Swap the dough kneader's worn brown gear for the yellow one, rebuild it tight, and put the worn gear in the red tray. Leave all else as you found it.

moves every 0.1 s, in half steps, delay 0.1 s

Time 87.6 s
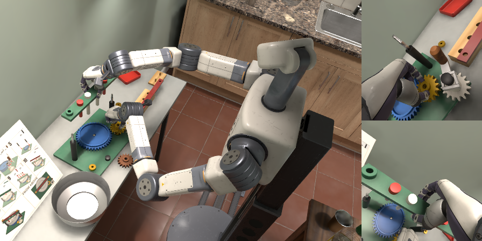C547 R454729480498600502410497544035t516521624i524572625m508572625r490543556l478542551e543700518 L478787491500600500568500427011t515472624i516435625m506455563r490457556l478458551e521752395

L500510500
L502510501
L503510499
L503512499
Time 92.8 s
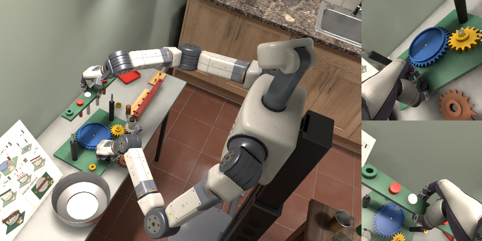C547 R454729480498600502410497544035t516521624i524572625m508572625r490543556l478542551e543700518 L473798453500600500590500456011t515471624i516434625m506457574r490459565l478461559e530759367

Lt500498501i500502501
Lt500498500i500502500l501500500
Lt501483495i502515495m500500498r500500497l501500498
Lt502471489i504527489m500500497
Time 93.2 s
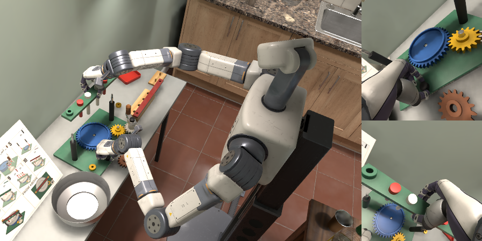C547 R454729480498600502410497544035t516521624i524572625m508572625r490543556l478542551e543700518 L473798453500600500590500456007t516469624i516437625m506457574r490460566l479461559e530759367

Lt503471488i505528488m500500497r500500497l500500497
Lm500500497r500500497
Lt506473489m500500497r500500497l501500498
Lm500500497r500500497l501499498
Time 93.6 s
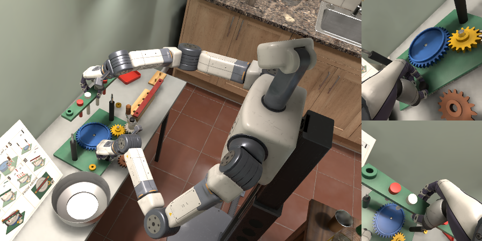C547 R454729480498600502410497544035t516521624i524572625m508572625r490543556l478542551e543700518 L473798453500600500590500456005t514467624i515438624m507457570r490460561l479461556e530759367

Lt506472488m500500497r500500497l501499498
L502496501
L501480503500502500500i505526489m500500497r500499497l500500498
L501460507500506500500
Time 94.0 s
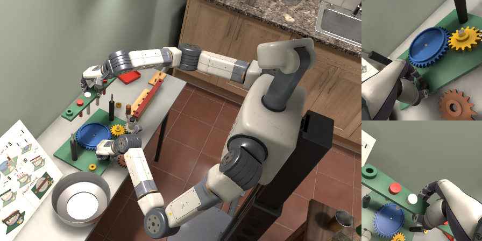C547 R454729480498600502410497544035t516521624i524572625m508572625r490543556l478542551e543700518 L473797454500600500590500456005t516467624i515438624m507457566r490460559l479460554e530759368

L506442528500512500500m500500497l500500498
L510438554500516500500
L514442577500520500500t503473489i505527488m500499498r499499499l500499499
L514452588500522500500
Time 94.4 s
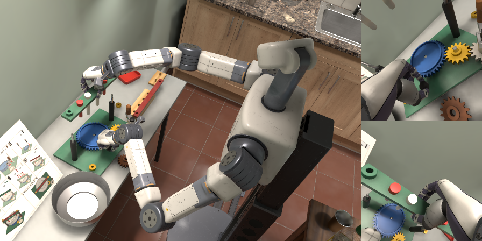C547 R454729480498600502410497544035t516521624i524572625m508572625r490543556l478542551e543700517 L475785463500600500584500446005t516467624i515437625m507456563r490459557l479459552e525756375

L516464593500522500500
L518474594500522500500m500499500r500498499l500499499
L518490594500522500500e484480569
L514504586502520501500e489482563
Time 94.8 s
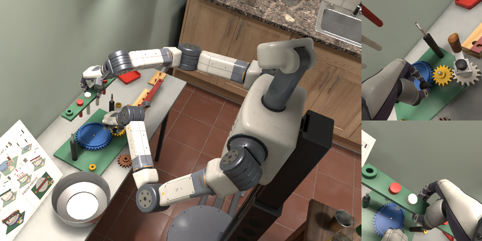C547 R454729480498600502410497544035t516521624i524572625m508572625r490543556l478542551e543700518 L478780485500600499574499432006t516467624i516437625m507455563r490457556l478458551e521752390

L510524560502516501500
L506536533502510501500
L503526510
hold
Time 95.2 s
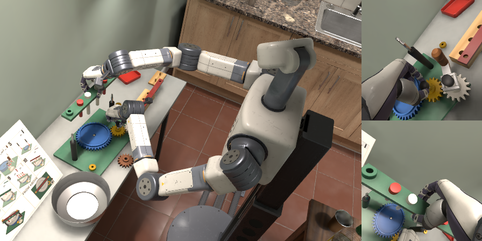C547 R454729480498600502410497544035t516521624i524572625m508572625r490543556l478542551e543700518 L479785491500600500569500428006t516467624i516437625m507455563r490457556l478458551e521752396

L501500498500500500500
hold
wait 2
L501502498
L502506496
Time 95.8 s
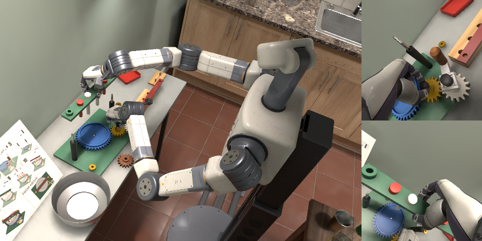C547 R454729480498600502410497544035t516521624i524572625m508572625r490543556l478542551e543700518 L479785491500600500569500428006t516467624i516437625m507455563r490457556l478458551e521752396

L502510496
L501512498
L500514500
L500514500
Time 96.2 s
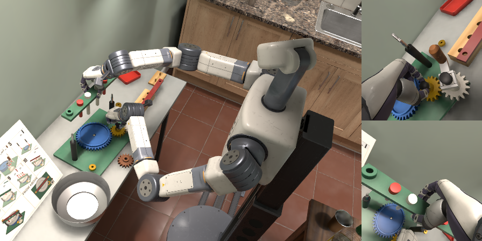C547 R454729480498600502410497544035t516521624i524572625m508572625r490543556l478542551e543700518 L479787491500600500569500428006t516467624i516437625m507455563r490457556l478458551e522752395

L502512501
L502510501
L503510499
L501514498
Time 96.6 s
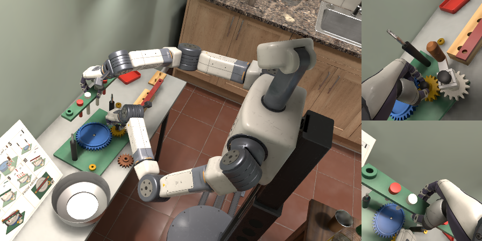C547 R454729480498600502410497544035t516521624i524572625m508572625r490543556l478542551e543700518 L479790491500600500569500428006t516467624i516437625m507455563r490457556l478458551e522753395

L501518498
L501518498
hold
L503514499
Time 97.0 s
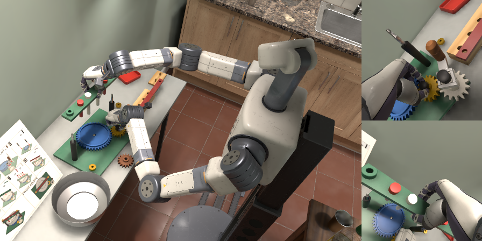C547 R454729480498600502410497544035t516521624i524572625m508572625r490543556l478542551e543700518 L479790491499600501569501428006t516467624i516438624m507455563r490457556l478458551e523753395

L503510499
L503504499
L501500498
L503496499
L503494499
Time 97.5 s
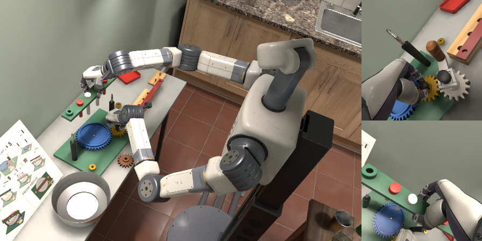C547 R454729480498600502410497544035t516521624i524572625m508572625r490543556l478542551e543700518 L479790491500600500569500428006t516467624i516437625m507455563r490457556l478458551e523753395

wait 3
Lt502484495i502516495
Lt500499500i500502500
Lt500502500i500498500
Lt500504500i500497500
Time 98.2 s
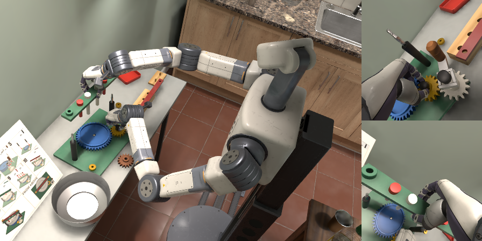C547 R454729480498600502410497544035t516521624i524572625m508572625r490543556l478542551e543700518 L479790491500600500569500428008t516468624i516436625m507455563r490457556l478458551e522753395

hold
hold
Ri497477493m497478491 L500498500
hold
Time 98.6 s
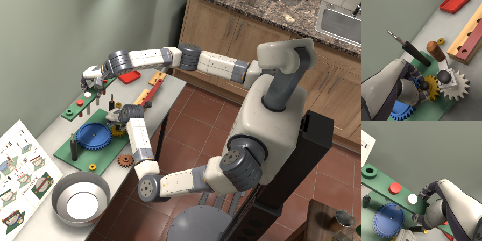C547 R454729480498600502410497544035t516521624i524572625m507572625r490543556l478542551e543700518 L479789491500600500569500428012t516471624i516433625m507455563r490457556l478458551e522753395

L501488498t500512500i500489500m500501504r500501502l500501501
L502464496t499519500i499483500m500502507r500502506l501502505
L505442483m500502507r500501504l500502504
Rm501480492 L512436460m500500506r500503504l501502504
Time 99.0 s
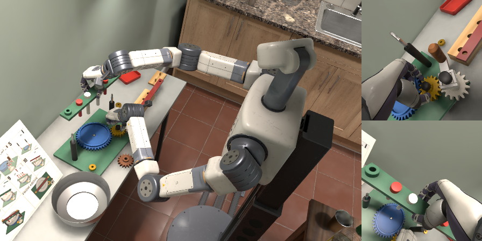C547 R454729480498600501410497544035t517521624i524572625m504571625r490543556l478542551e543700518 L479785490500600500569500428031t515485624i516421625m507457568r490458559l478460554e521752394

L515444441m499500505r500502504l500501504
L516462440
L513480453l500500503
L507492477r500500502
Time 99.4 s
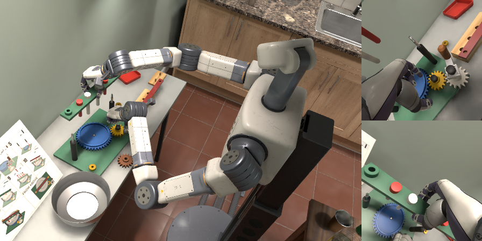C547 R454729480498600502410497544035t517521624i524572625m506572625r490543556l478542551e543700518 L482775479500600500570500428039t515491624i515416625m506457574r490461564l478461558e520753385

Rt503543482m499479491 L504498495l501500501
Lr500499501
Li500499500r500499501
hold
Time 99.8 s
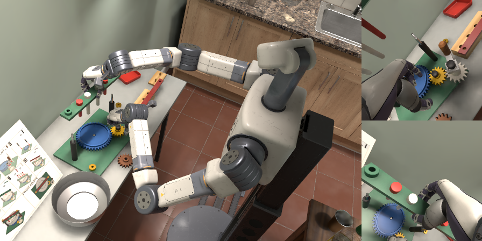C547 R454729480498600501410497544035t517521624i524572625m504571625r490543556l478542551e543700518 L482774478500600500569500428039t515491624i515416625m506457574r490460565l479461559e520753384

hold
Lt500502501i500497501m500500504r500500501
Rt502543482 Lt500508501i502490501m499496520r500503510l500500503
Lt500515500i504486500m498474542r499494534l501500523
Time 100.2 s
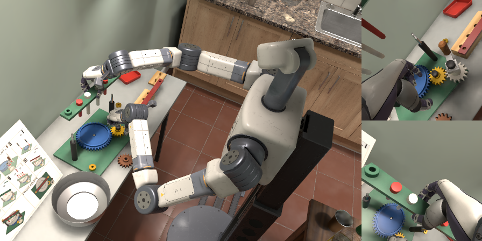C547 R454729480498600502410497544035t517521624i524572625m504571625r490543556l478542551e543700518 L482774478500600500569500428042t515492624i515413626m506457577r490460567l479461559e520753384

Lt500518499i505483499m499451545r497464553l497480545
Lt500514498i502488498m499443529r498436543l491446542
Li502493499m500464508r498443520l492437519
Lm500481500r499471502l497460499
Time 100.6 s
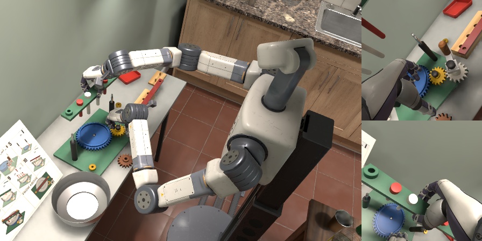C547 R454729480498600502410497544035t515521624i524572625m504572625r490543556l478542551e543700518 L482774478500600500569500428096t515511623i520394624m504404626r488415624l473426610e520753384

Lr500487498l500482493
L502498496t500496501i500504501m500505500r500500498l501507502
L501500470502492505500t500488502i500512501m500511500r500508499l500515505
L504502439504484510500t500484501m500511499r500510499l500506503e517514438
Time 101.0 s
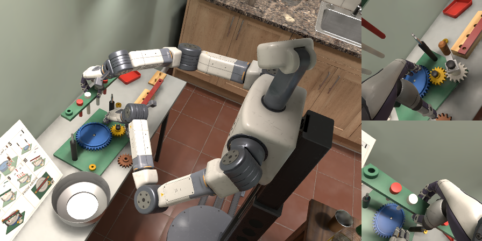C547 R454729480498600501410497544035t515521624i524572625m504572625r490543556l478542551e543700518 L482774477500600500570500428096t515510624i521399626m504399626r488398622l472404606e521753383

L507504405507474516500t500487500i500508499m500511500r500512500l500509502e531520409
L508502391509470519500t500490500i500508499m500512500r500512500l501514501e542520398
L509502383509466519500t500488500i500510500m500512500r500512500
Rt502543482m501479491 L509502385509466519500t500487500i500511500m500512500r500512500l500509500
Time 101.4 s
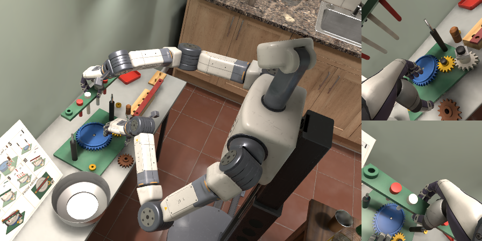C547 R454729480498600501410497544035t515521624i524572625m504572625r490543556l478542551e543700518 L483775458488599504581513443065t515493625i521412625m504414625r488414622l473421610e529757363

L507504384508468518500i500512500m500512500r500512500
L507506384508468518500t500491500i500511500m500506500r500505500
L507504384507466520500t500495499i500503499r500505500l500499500
L509504385509466521500t500499500i500503500m500503500r500503500l500500499e566480408
